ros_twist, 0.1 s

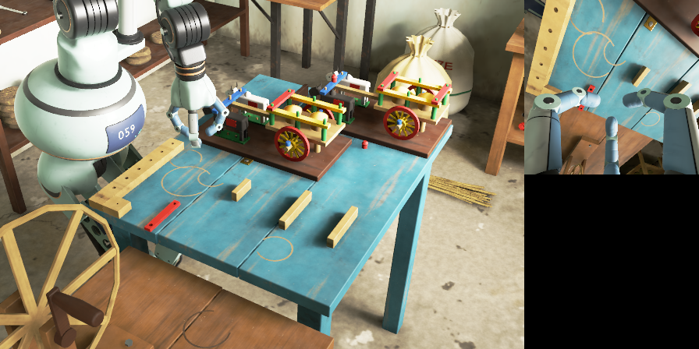R 369 -133 147, 2 3 -100, 100 1 2, 36, tips 0 -26 132, 22 13 132, -22 13 132. Base. Camera 1051 -1023 849, -41 70 -58, 86 51 -1

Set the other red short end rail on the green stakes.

twist: {linear: {x: -0.040, y: -0.183, z: -0.123}, angular: {x: -0.06, y: 0.02, z: 0.00}}
gripper: {position: 0.036}
thumb: {thumb_x: 0.000, thumb_y: 0.000, thumb_z: 0.000}
index: {index_x: 0.000, index_y: 0.000, index_z: 0.000}
middle: {middle_x: 0.000, middle_y: 0.000, middle_z: 0.000}
cmd_vel: {linear: {x: 0.000, y: 0.000}, angular: {z: 0.00}}
